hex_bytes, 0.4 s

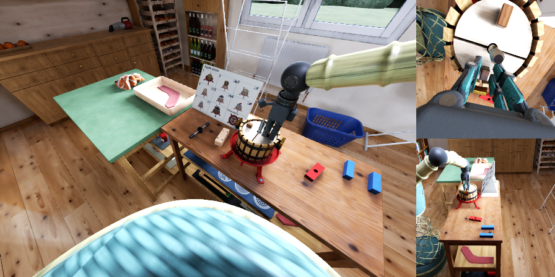R 262 416 410, -1 100 0, 63 0 78, 26. Camera 1375, 0 74 67, 100 0 0

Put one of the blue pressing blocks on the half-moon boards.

6209165F3800800800A7A
